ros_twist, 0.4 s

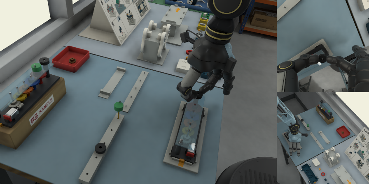R 531 57 68, 1 1 -100, -63 -77 -1, 18, tips 0 -22 157, 30 95 176, 0 19 160, -30 95 176. Camera 594 589 502, 15 -74 -66, -96 -26 8

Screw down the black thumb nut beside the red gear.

twist: {linear: {x: 0.000, y: 0.000, z: 0.000}, angular: {x: 0.00, y: 0.00, z: 0.00}}
gripper: {position: 0.026}
thumb: {thumb_x: 0.000, thumb_y: -0.028, thumb_z: 0.007}
index: {index_x: 0.000, index_y: 0.000, index_z: 0.000}
middle: {middle_x: 0.000, middle_y: 0.038, middle_z: 0.013}
ring: {ring_x: 0.000, ring_y: 0.000, ring_z: 0.000}
